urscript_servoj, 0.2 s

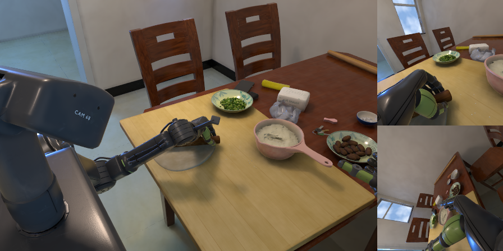R joints 43 31 -6 102 -99 64 -97, 557 -147 1093, 7 100 7, 95 -4 -32, 96, tips 15 -12 123, 21 106 124, 4 106 125, -13 107 122, -28 104 102. L joints 22 31 -14 109 -6 -83 82, 569 342 827, 52 -8 -85, -49 -85 -22, 22, tips 15 -26 124, 20 -64 125, 4 -64 125, -13 -61 122, -28 -62 109. Torso joints 319. Camera 54 -341 1498, 42 69 -58, 85 -53 -2
servoj([0.7432, 0.5440, -0.1026, 1.7789, -1.7304, 1.1112, -1.6956]) # right
rq_move(0) # right
set_thumb([0.015, -0.012, 0.123]) # right
set_index([0.021, 0.106, 0.124]) # right
set_middle([0.004, 0.106, 0.125]) # right
set_ring([-0.013, 0.107, 0.122]) # right
set_little([-0.028, 0.104, 0.102]) # right
servoj([0.3893, 0.5380, -0.2476, 1.9085, -0.0968, -1.4470, 1.4359]) # left
rq_move(196) # left
set_thumb([0.015, -0.026, 0.124]) # left
set_index([0.020, -0.064, 0.125]) # left
set_middle([0.004, -0.064, 0.125]) # left
set_ring([-0.013, -0.061, 0.122]) # left
set_little([-0.028, -0.062, 0.109]) # left
set_torso([0.319])

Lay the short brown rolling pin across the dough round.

servoj([0.3676, 0.5335, -0.2424, 1.8922, -0.1038, -1.4091, 1.4513]) # left
rq_move(235) # left
set_thumb([0.013, -0.051, 0.116]) # left
set_index([0.020, -0.050, 0.121]) # left
set_middle([0.004, -0.057, 0.123]) # left
set_ring([-0.012, -0.057, 0.121]) # left
set_little([-0.028, -0.060, 0.108]) # left
